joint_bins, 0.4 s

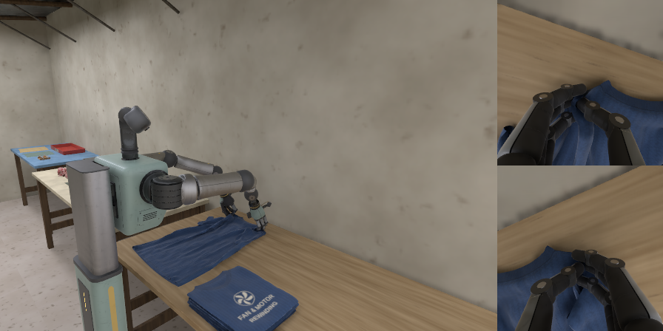R joints 88 10 -111 57 -56 -6 -114, 740 -96 37, 37 1 -93, -27 -96 -11, 0, tips 0 -3 142, 23 -3 142, 0 13 147, -23 -1 143. L joints 88 18 -111 61 -54 -7 -123, 744 150 38, 38 -2 -92, 19 -98 10, 0, tips 0 3 142, 23 0 143, 0 -14 147, -23 0 143. Torso joints 722. Base. Camera -483 -1174 804, 70 67 -24, 70 -72 1

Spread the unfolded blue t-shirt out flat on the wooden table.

127 128 127 127 129 128 127 0 128 128 128 128 128 128 128 128 128 128 128 128 127 128 127 127 130 128 127 0 128 128 128 128 128 128 128 128 128 128 128 128 128 128 128 128
